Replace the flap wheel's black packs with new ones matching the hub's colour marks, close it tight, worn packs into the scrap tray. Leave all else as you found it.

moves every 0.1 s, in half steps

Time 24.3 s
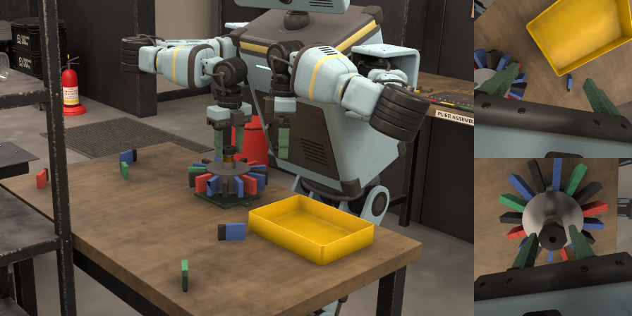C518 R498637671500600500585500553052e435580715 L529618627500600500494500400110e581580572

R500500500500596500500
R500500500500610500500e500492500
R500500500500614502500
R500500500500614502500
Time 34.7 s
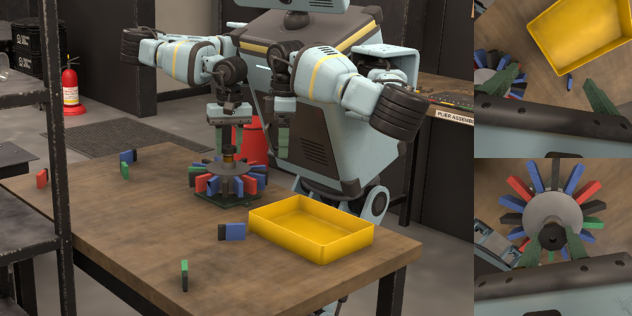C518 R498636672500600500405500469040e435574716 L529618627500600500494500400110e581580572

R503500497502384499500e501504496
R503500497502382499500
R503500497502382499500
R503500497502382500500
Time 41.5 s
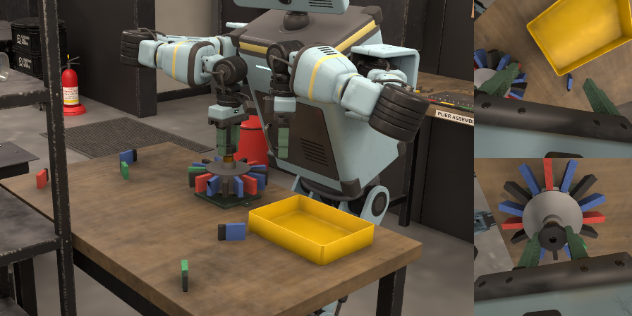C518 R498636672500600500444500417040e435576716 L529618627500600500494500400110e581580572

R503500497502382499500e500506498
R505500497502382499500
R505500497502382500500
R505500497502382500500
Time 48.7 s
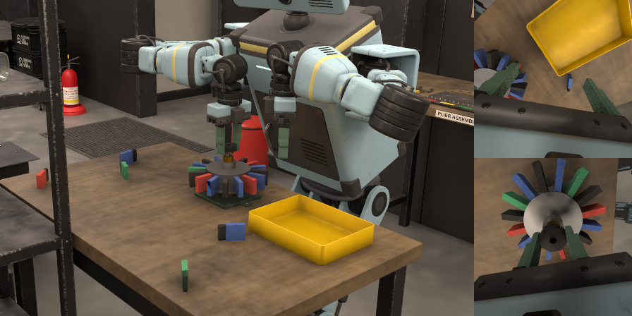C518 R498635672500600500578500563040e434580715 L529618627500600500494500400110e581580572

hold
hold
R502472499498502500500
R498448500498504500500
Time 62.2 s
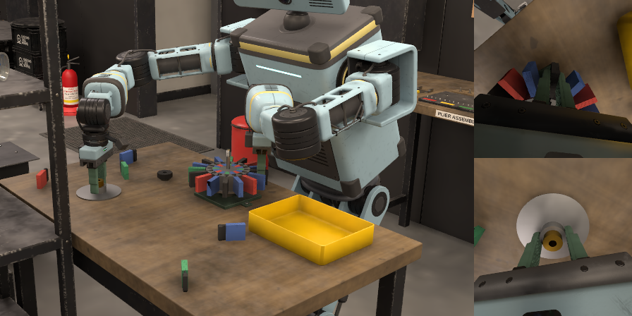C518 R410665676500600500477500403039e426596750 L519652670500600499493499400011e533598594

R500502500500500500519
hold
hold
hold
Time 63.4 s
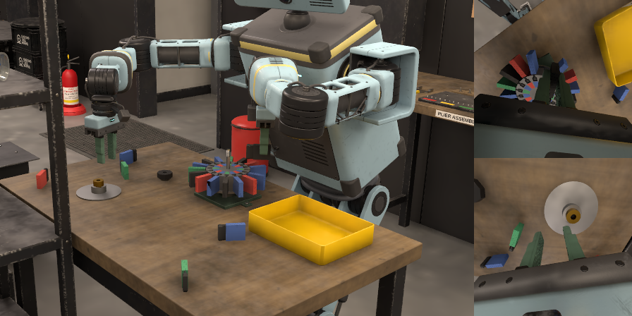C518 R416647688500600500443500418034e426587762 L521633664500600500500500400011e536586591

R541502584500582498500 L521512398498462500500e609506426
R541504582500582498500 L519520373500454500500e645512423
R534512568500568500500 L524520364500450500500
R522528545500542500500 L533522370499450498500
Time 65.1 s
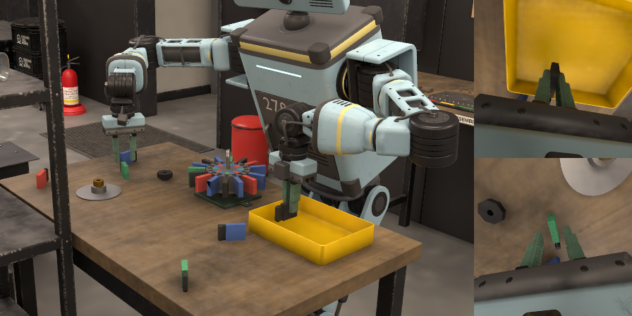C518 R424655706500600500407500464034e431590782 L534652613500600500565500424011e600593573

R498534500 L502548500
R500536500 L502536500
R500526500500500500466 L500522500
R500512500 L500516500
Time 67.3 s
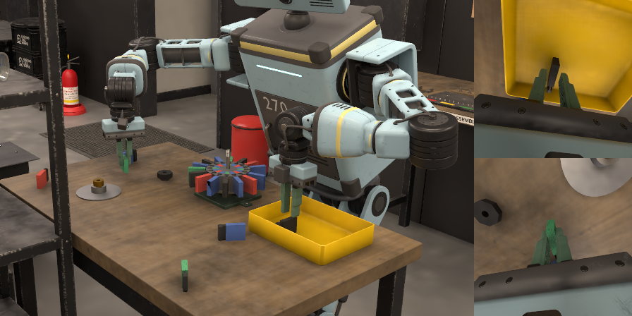C518 R424657706500600500407500464011e431591782 L534651614500600500565500424022e599593573

L460448537502478500500
L438468559502464499500e394492496
L421480575500452498500e365496505
L413486583500448500500e354502521
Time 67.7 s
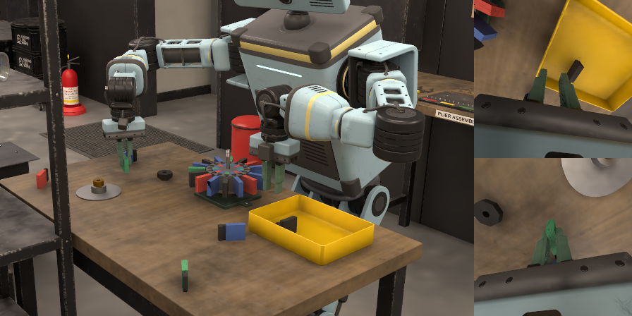C518 R424657706500600500407500464011e431591782 L522642625500600500582500443022e578591573

L410488589502446500500e357504536
L412490587502446500500e369502548
L418492581500450500500e386500552
L432500565500458502500e412502548
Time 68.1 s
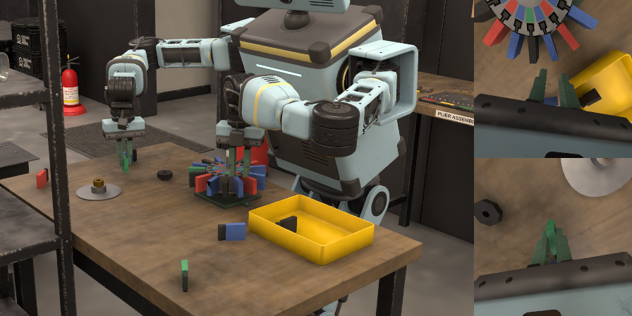C518 R424657706500600500407500464011e431591782 L502640644501600500598499479022e548591583

L456516543501474502500
R500498500 L478524521501486502500
L492516506
hold
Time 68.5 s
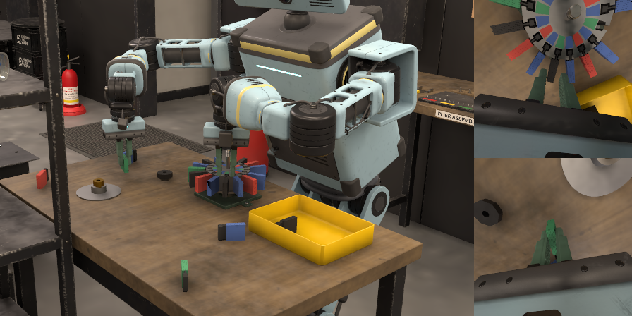C518 R424657706500600500407500464011e431591782 L496643650500600500600500493022e541594588

hold
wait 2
L500500498
R499502498
L500500498
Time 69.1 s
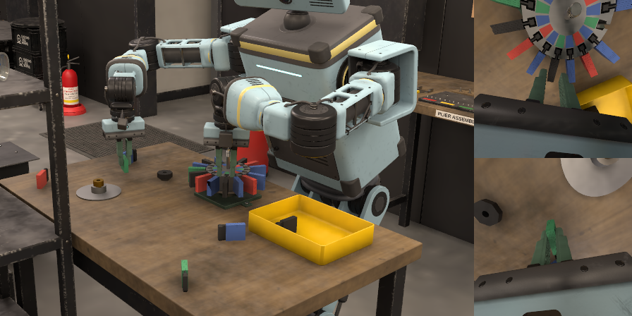C518 R424657706500600500407500464011e431591782 L496643650500600500600500493022e541594587

hold
hold
L498508500
L498518500
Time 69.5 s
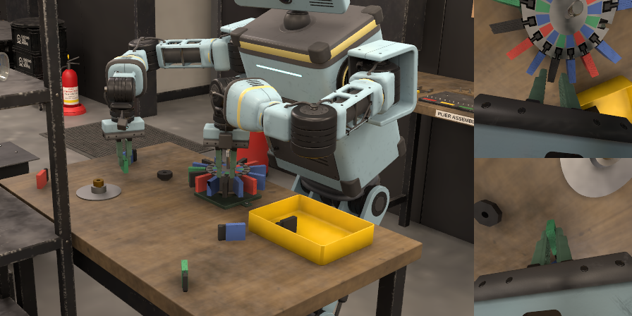C518 R424657706500600500407500464011e431591782 L496645650500600500600500493022e542594587

L498526500
L498528500
L500526502
L501524502
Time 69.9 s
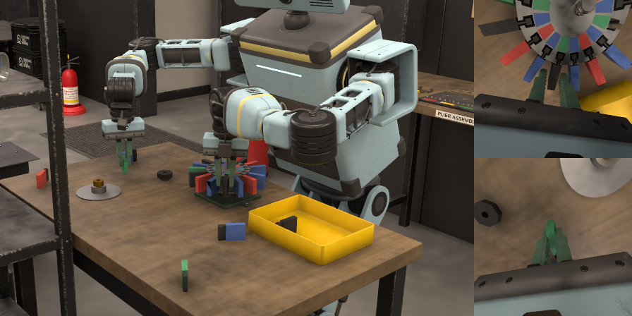C518 R424657706500600500407500464011e431591782 L496650650500600500600500493022e542598588

L500516500
hold
hold
L502498500500500498478
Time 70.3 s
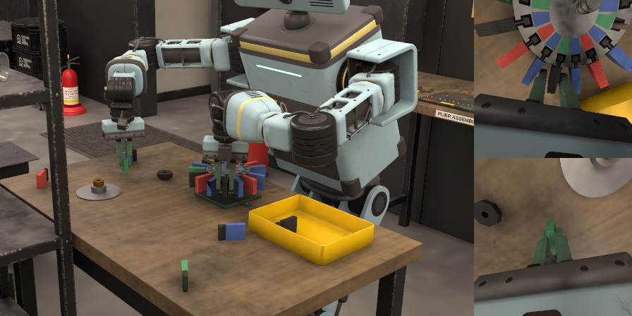C518 R424657706500600500407500464011e431591782 L496652650500600500600500493022e542599588

hold
hold
hold
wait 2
L498478500
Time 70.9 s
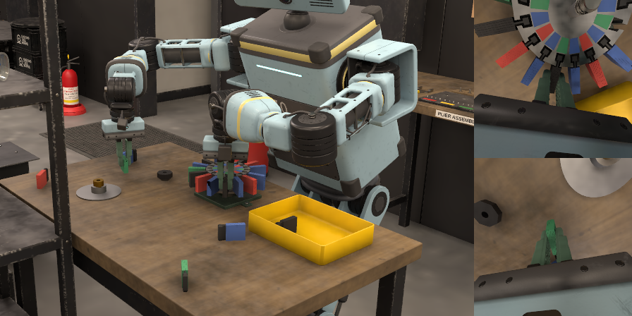C518 R424657706500600500407500464011e431591782 L496652650501600500600499493011e542599588

L498456500
L498440500
L499432498
L504432493501504502500e504460493
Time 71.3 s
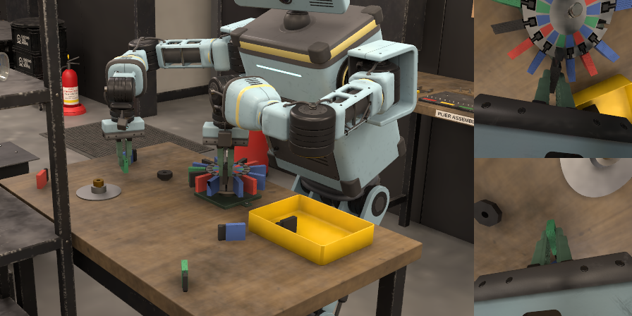C518 R424657706500600500407500464011e431591782 L496641650501600500600499492011e541593588

L513442483502512500500e518464484
L533472459500528500500e545484470
L551500435498544500500e578500453
L569518414498556500500e608512447
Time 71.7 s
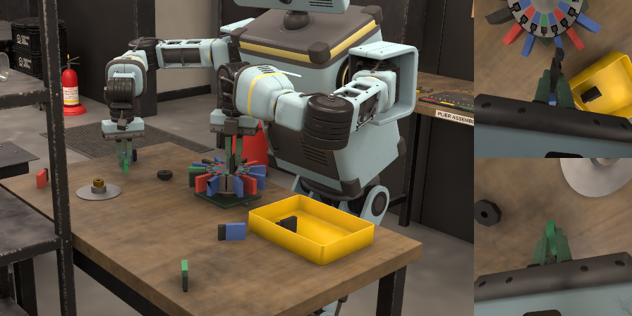C518 R424658706501600500407501464011e431591782 L502634641500600500596500472011e551589581

L576524402498564500500e628512452
L578530402499564498500e635512462
L572532411499562498500e628508474
L550536438500544500500e591510490
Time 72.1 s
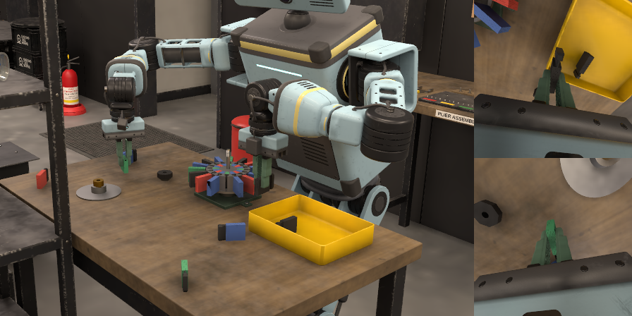C518 R424657706500600500407500464011e431591782 L519640620500600500573500431011e579591573

L527538466500524500500e554516497
L510524486498512500500e518508500
Le502502500
L500500500
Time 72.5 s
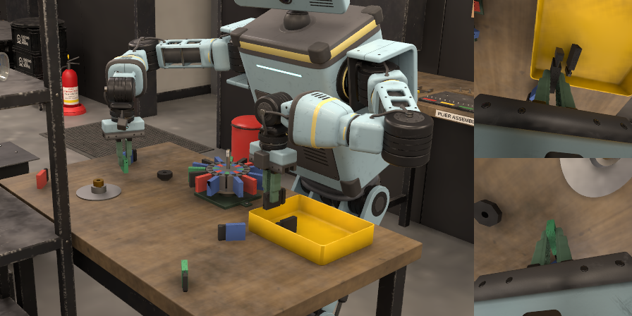C518 R424657706501600500407500464011e431591782 L523645616500600500564500423011e586593572

hold
L500504500
L500518500
L500536502
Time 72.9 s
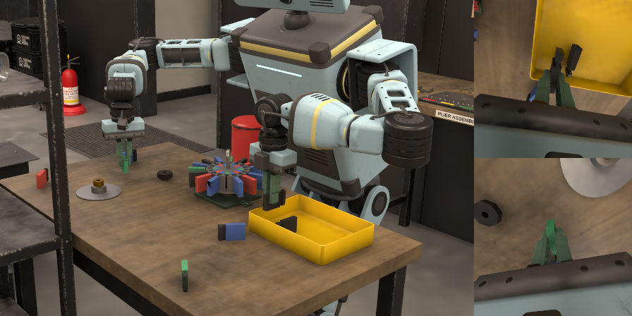C518 R424657706500600500407500464011e431591782 L523647616500600500564500423011e587594572

L501550502
L501552502
L502540500
L502528500
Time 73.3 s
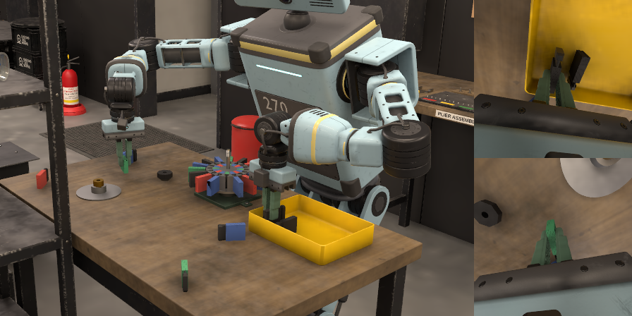C518 R424657706501600500407500464011e431591782 L523657616500600500564500423011e587599573

L500518500e500504500
L500512500e498502501
L500506500
hold
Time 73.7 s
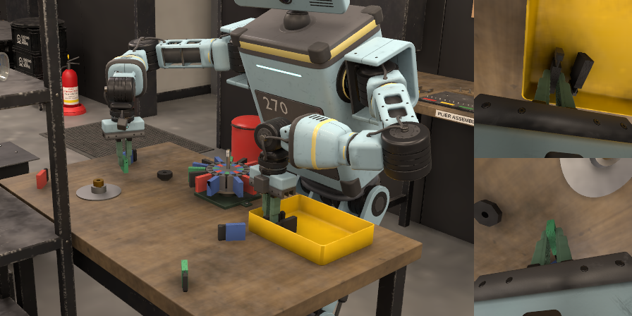C518 R424657706500600500407500464011e431591782 L523660616500600500564500423011e587600573

hold
hold
L500502500
L500504500
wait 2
L500494500
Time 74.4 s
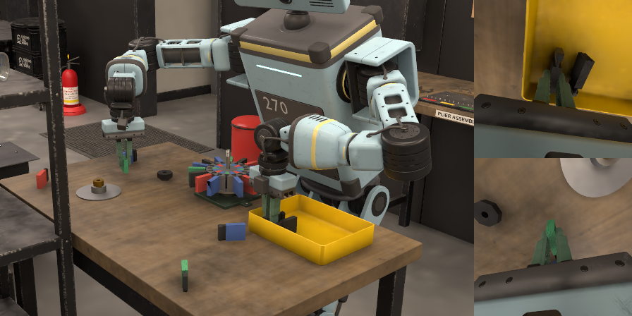C518 R424657706500600500407500464011e431591782 L523660616500600500564500423011e587600573

hold
L500498500
hold
hold
hold
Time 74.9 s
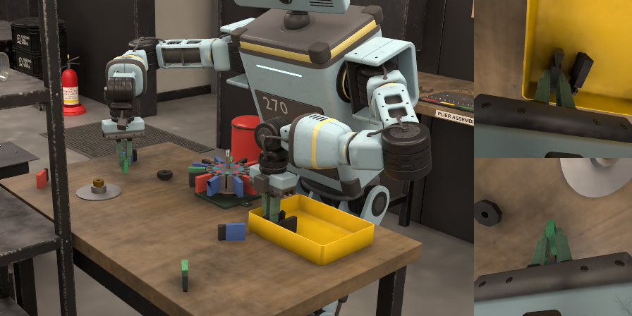C518 R424657706500600500407500464011e431591782 L523660616500600500564500423011e587600573

L500494500
hold
L500498500
hold
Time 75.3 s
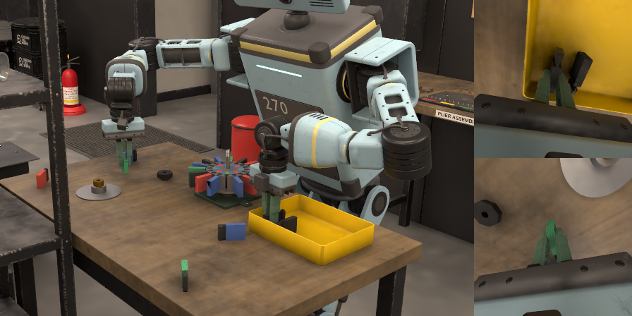C518 R424657706500600500407500464011e431591782 L523659616500600500564500423011e587600573

L500506500500500500511
hold
hold
L500486500
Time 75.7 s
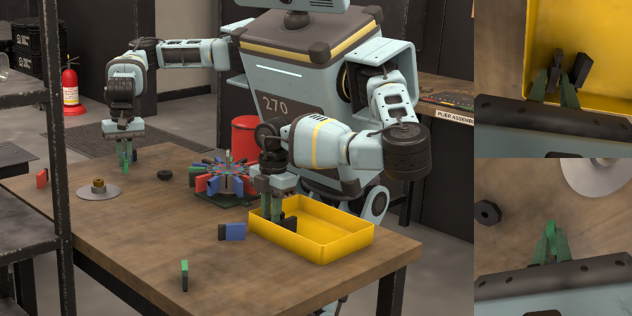C518 R424657706500600500407500464011e431591782 L523660616500600500564500423022e587600573

L500466500
L497444503
L492430506
L473438524500506498500
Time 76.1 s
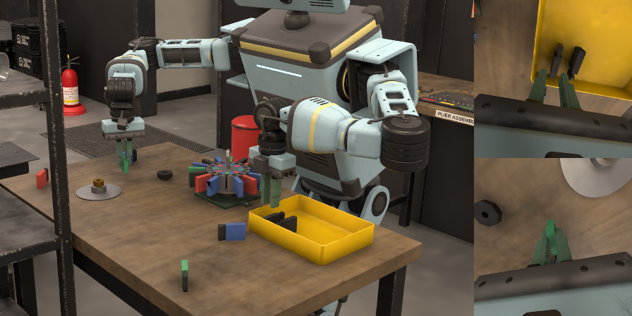C518 R424657706500600500407500464011e431591782 L522647617500600500564500423022e586596573

L453460548500512498500
L433476570500516500500e391492516
L419486583502518500500e375494531
L414490590502520500500e371498544
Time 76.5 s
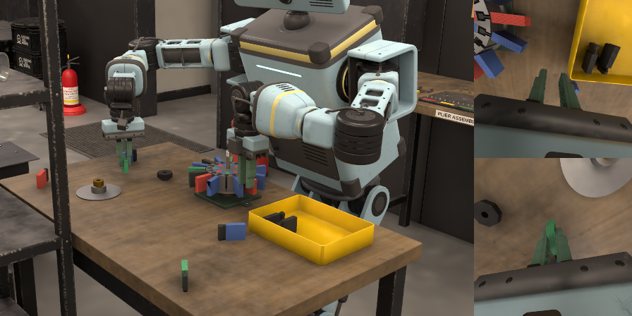C518 R424657706500600500407500464011e431591782 L506642633501600500553500415022e563594577

L416490590500520500500e377498554
L416490590500520502500e385496564
L414492590501520502500e396496571
L417492586502520500500e407494574
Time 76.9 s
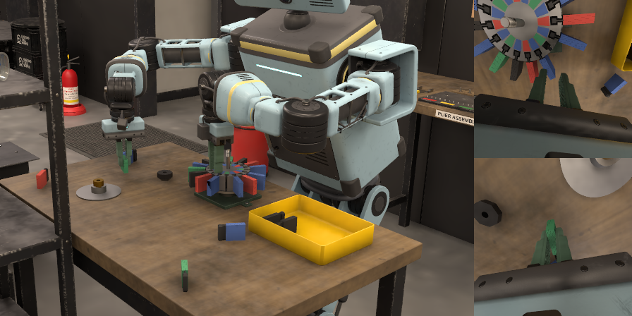C518 R424657706500600500407500464011e431591782 L487640653501600500540500408022e537593591

L424496580500518500500
L444508560500514502500
L467522533501508502500
L487522511
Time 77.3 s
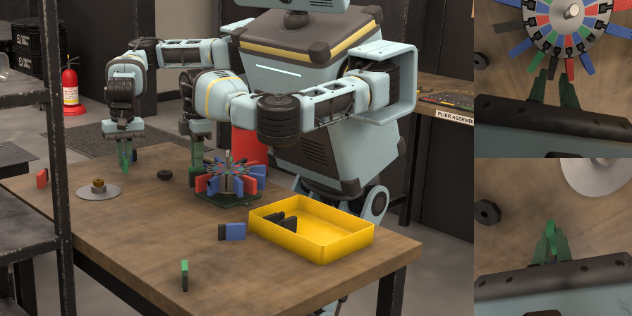C518 R424657706501600500407500464011e431591782 L477642664501600500532500405022e524593603

L497510503
L500502500
hold
hold
L500506500
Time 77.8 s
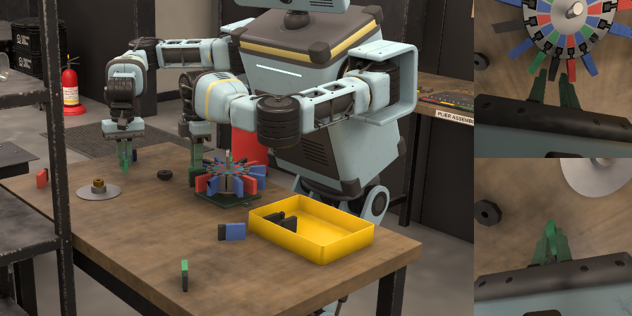C518 R424657706500600500407500464011e431591782 L477643664500600500532500405022e524594604

L498516500
L498524500
L500528500
L502530500
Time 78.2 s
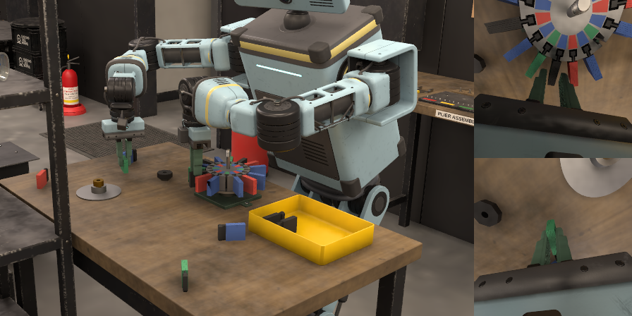C518 R424657706500600500407500464011e431591782 L477648664500600500532500405022e525597604

L502528500
L500518500
hold
L500502500
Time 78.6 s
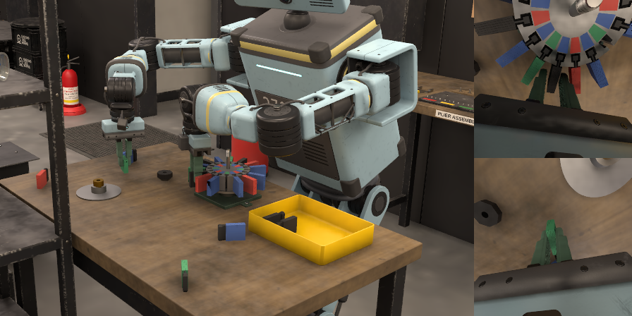C518 R424657706500600500407500464011e431591782 L477652664500600500532500405022e525599604

L500500500500502500478
L500500500
hold
hold
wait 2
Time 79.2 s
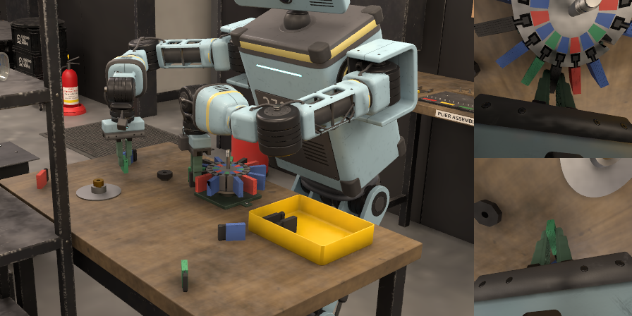C518 R424657706500600500407500464011e431591782 L477652664500600500531500405011e525599604

L500478500
R504498499 L500458500
R520490486500504502500 L500442500
R538482470500508502500 L500432500e494460500
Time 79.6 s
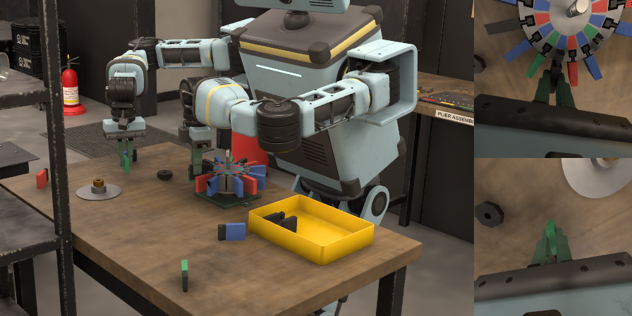C518 R425657705500600500406500465011e431591781 L477645664499600500531500405011e525596604

R556474456500510500500 L503432495500498498500e497460497
R568468449500512498500 L511440488e505468489
R574468444500512500500 L529466468500496498500e524484469
R574468444500512500500 L549482446500492500500e546494448
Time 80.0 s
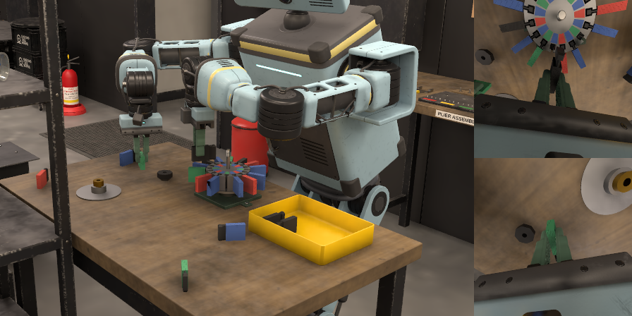C518 R439650694500600500404500474011e428590770 L480633661500600500533500405011e526589600

R572468444500512500500 L568498424500488500500e571504431
R572466444500512500500 L580510411498486500500e591510424
R574466444500512498500 L585514406499486498500e605510425
R574470444500512498500 L585514408500486498500e614508434
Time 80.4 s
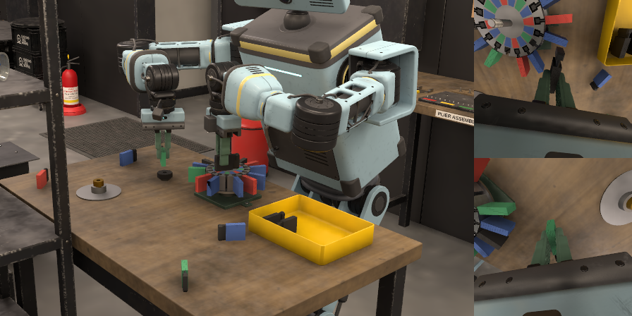C518 R456643681500600500402500483011e426588752 L496634643500600500542500409011e546590584

R574472444500514500500 L585514408500484498500e622506442
R574476442500514500500 L585514408498484500500e630504452
R574482442500512500500 L585512408498486500500e635502464
R574486442500512500500 L585512408499486498500e640498475
